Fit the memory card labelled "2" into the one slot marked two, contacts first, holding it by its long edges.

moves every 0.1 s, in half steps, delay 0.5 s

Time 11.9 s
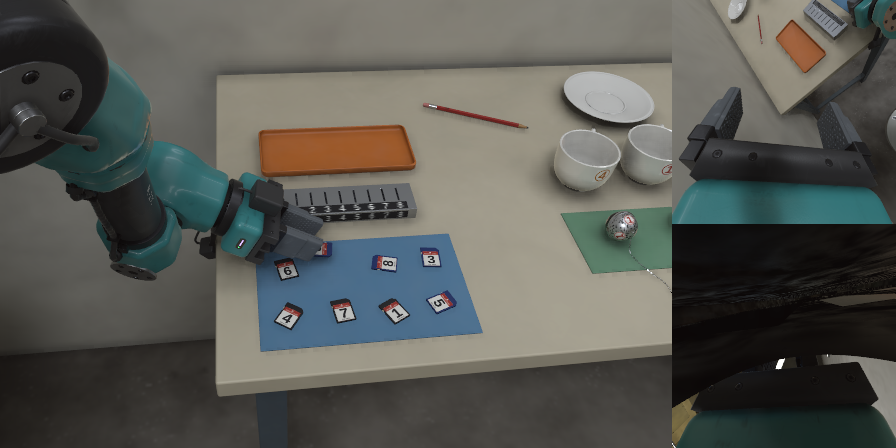C547 R501646380590545500500498600023 L435581446581558491452557434094

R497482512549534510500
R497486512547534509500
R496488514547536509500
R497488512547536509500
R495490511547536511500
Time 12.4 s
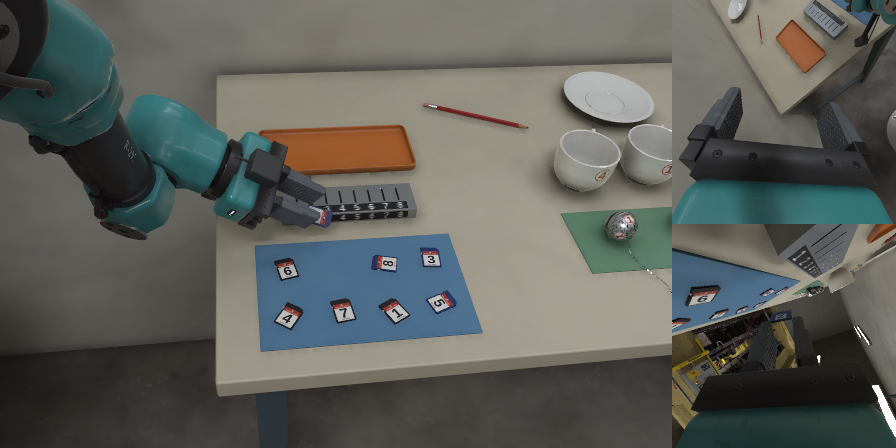C547 R500635384586551497527458586023 L435581446581558491452557434094

R495492511547536511500
R497494512545538509500
R497494512545540509500
R496494514545540511500
R497496512543538511500
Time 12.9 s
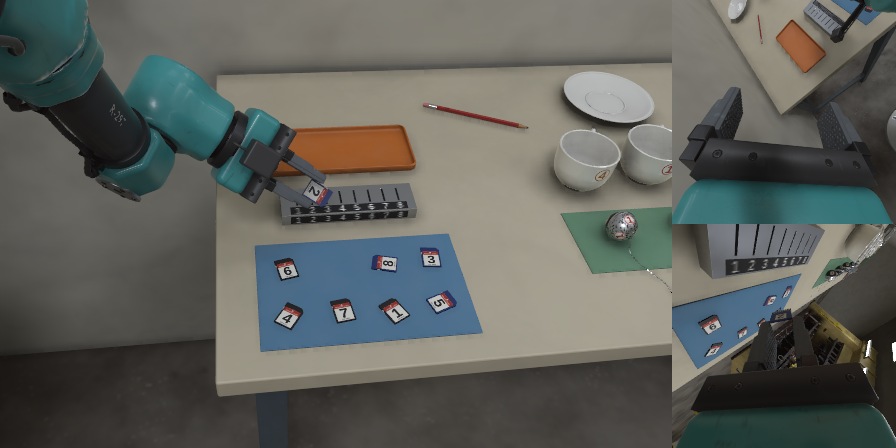C547 R499632386581559494553432551023 L435581446581558491452557434094

R495498511543540511500
R495498511543540511500
R495498511541542511500
R497500512541542511500
R496502514539542512500
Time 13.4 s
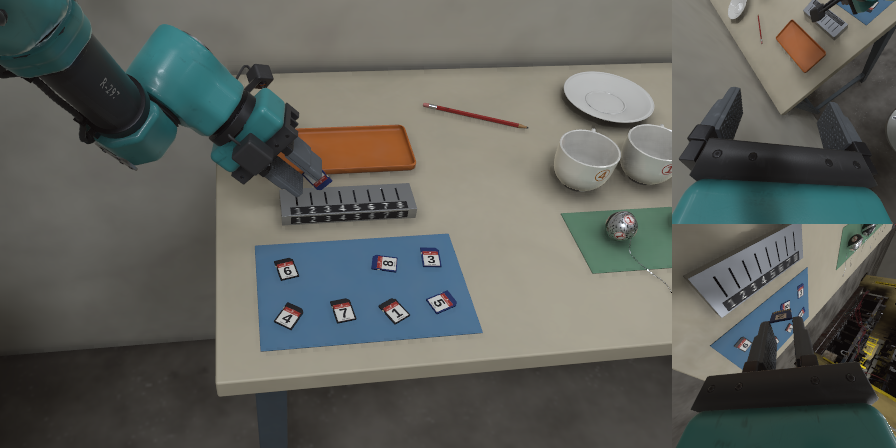C547 R498631390572569494569428497023 L435581446581558491452557434094

R496502514539544512500
R494504515539544512500
R494506513539544512500
R496508514537544514500
R496508514535546514500
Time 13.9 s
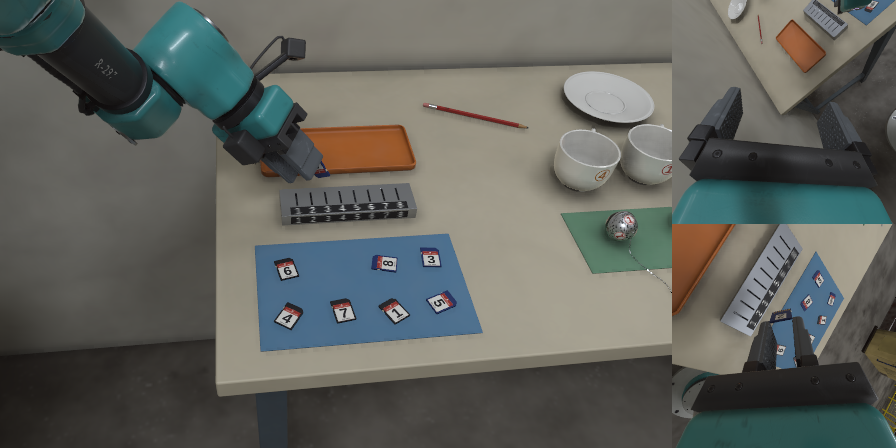C547 R497630393563577496563446444023 L435581446581558491452557434094

R494514513531542514500
R494518513527536511500
R499526512517524510500
R499532510507514507500
R499528506
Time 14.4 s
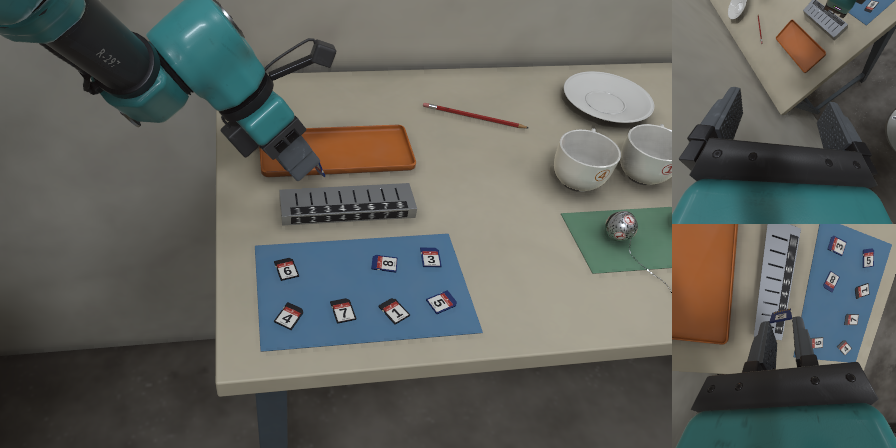C547 R496632397551586501532483407023 L435581446581558491452557434094

R498516502500502502500
R500508500
R500502500
hold
hold
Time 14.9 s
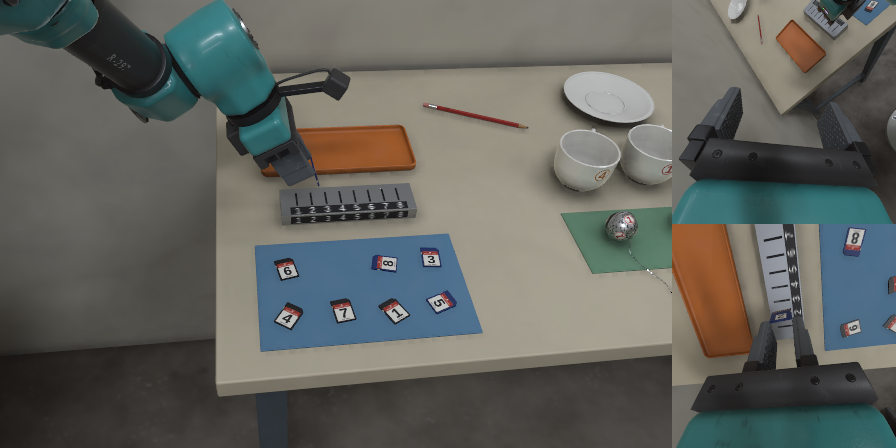C547 R495639400546589503513497401023 L435581446581558491452557434094

hold
R500502500497500512500
R500506500495500526500
R500506502496500532500
R498504502497500530500
R498508502498498518500
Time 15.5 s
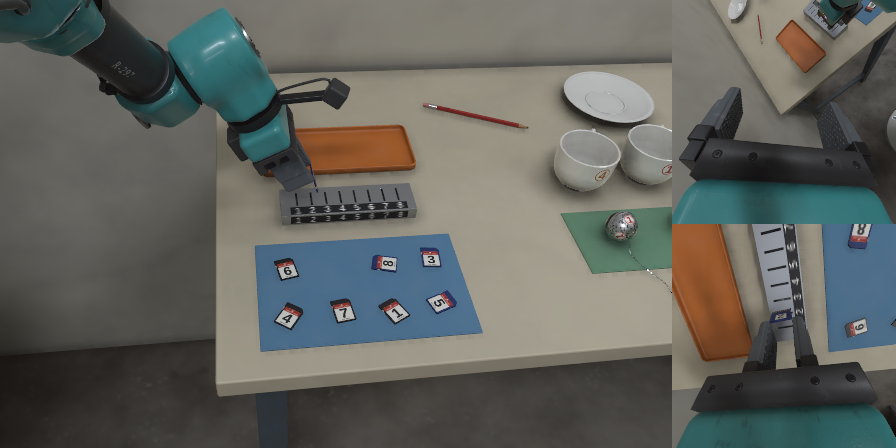C547 R495640400545589503512497401023 L435581446581558491452557434094

R500510502
R500508500
hold
R500502500
hold
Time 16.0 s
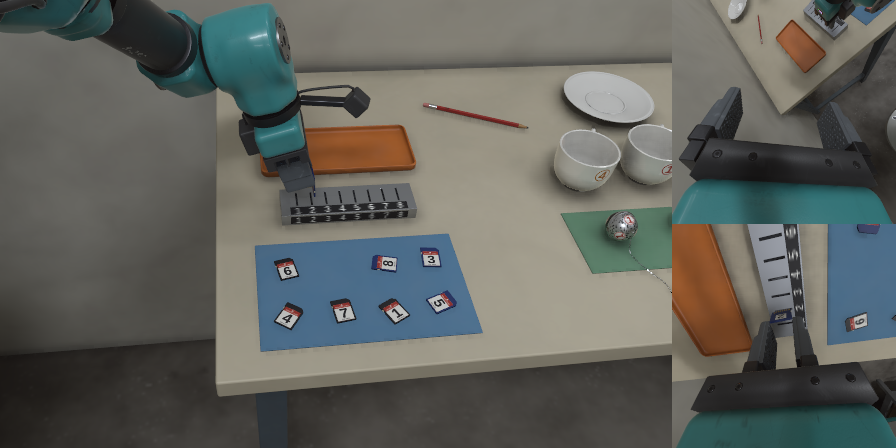C547 R495642400523597500513497401023 L435581446581558491452557434094

hold
hold
hold
R500504498
R500508498
R500510500
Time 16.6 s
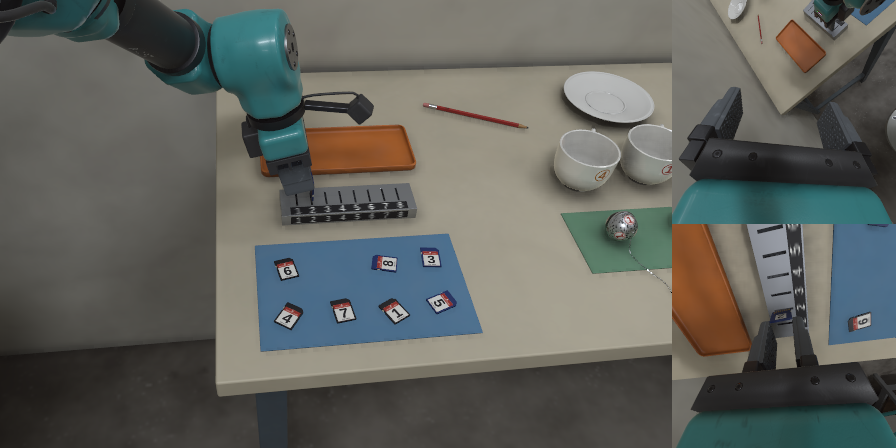C547 R495643400523597500514497401023 L435581446581558491452557434094

R500508500
R500506500
hold
hold
hold
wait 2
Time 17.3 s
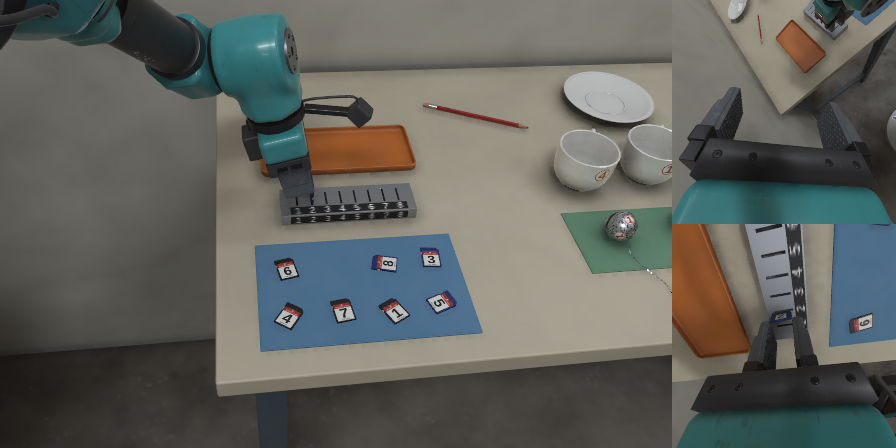C547 R495644400524597501513497401023 L435581446581558491452557434094

R500502500
R500498500
R498496500
hold
R500502500
R500506500
R500506500
R500504500
hold
